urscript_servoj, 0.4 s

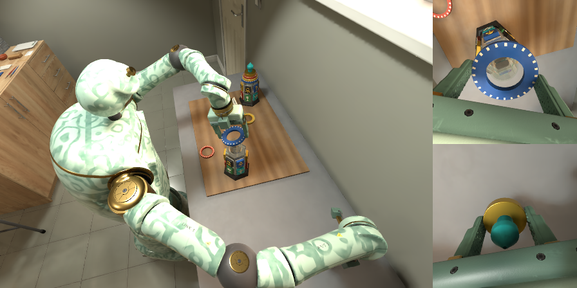R joints 104 59 -99 54 -117 101 -114, 570 -550 63, -1 -1 -100, 98 -21 -1, 58. L joints 123 -1 -87 87 -113 106 111, 459 -105 237, 17 -11 -98, 80 -56 20, 91. Torso joints 226. Base. Camera 274 -545 787, 16 61 -78, 92 -38 -11
servoj([1.8140, 1.0244, -1.7271, 0.9412, -2.0365, 1.7652, -1.9983]) # right
rq_move(121) # right
servoj([2.1500, -0.0247, -1.5105, 1.5131, -1.9780, 1.8480, 1.9383]) # left
rq_move(45) # left
set_torso([0.226])
set_base([0.000, 0.000, 0.0000])

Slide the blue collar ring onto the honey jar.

servoj([1.8149, 1.0253, -1.7272, 0.9434, -2.0372, 1.7658, -1.9972]) # right
rq_move(143) # right
servoj([2.1310, -0.0083, -1.5063, 1.5836, -2.0238, 1.8053, 2.0140]) # left
rq_move(68) # left
set_base([0.000, 0.000, 0.0001])
